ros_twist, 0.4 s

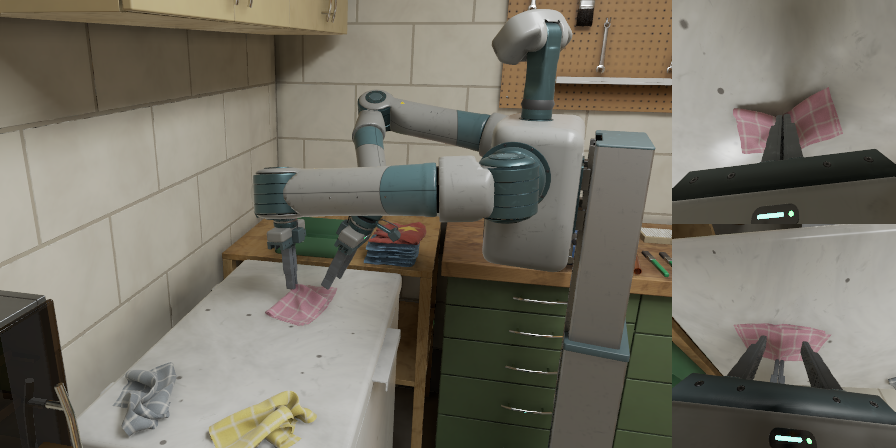R 510 23 92, 44 -1 -90, 1 100 -1, 64. L 632 23 53, -9 0 -100, 0 -100 0, 2. Base. Camera -35 1243 665, 38 -87 -30, -91 -40 1

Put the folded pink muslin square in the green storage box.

right_twist: {linear: {x: 0.085, y: -0.002, z: -0.026}, angular: {x: 0.01, y: -0.17, z: 0.01}}
right_gripper: {position: 0.073}
left_twist: {linear: {x: 0.002, y: -0.001, z: 0.005}, angular: {x: 0.00, y: 0.09, z: 0.00}}
left_gripper: {position: 0.000}
cmd_vel: {linear: {x: 0.000, y: 0.000}, angular: {z: 0.000}}
